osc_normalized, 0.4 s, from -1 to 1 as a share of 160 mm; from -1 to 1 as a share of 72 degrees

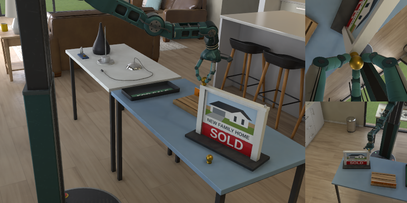R 651 3 316, -23 -16 -96, -78 -56 28, 29, tips 0 -22 152, 20 11 152, -20 11 153. Base. Camera 100 -1467 890, 18 89 -41, 98 -18 3

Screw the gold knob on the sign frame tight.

[0.000, 0.000, 0.000, 0.000, 0.000, 0.000, 0.40, 0.000, -0.072, 0.007, 0.062, 0.042, 0.004, -0.068, 0.042, 0.003, 0.000, 0.000, 0.000]
